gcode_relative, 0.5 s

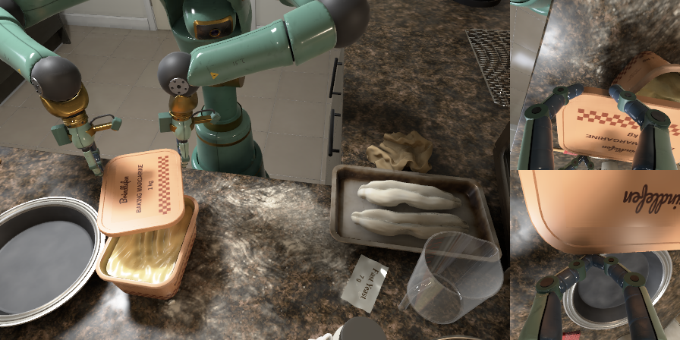R 440 -101 124, 21 16 -96, 86 44 26, 0, tips 0 -5 96, 0 1 96. L 380 32 121, 6 -13 -99, 89 46 0, 20, tips 0 17 96, 0 -14 97. Camera 824 256 612, -66 -13 -74, -17 98 -2

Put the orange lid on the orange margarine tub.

T1 G91 G1 X19.5 Y22.2 Z-0.4 A-0.2 B-0.2 C-19.7 S0.2
T2 G91 G1 X64.9 Y32.9 Z0.4 A-0.1 B-0.2 C-19.4 S19.2
T2 M100 (index) 0.0 -0.9 -0.3
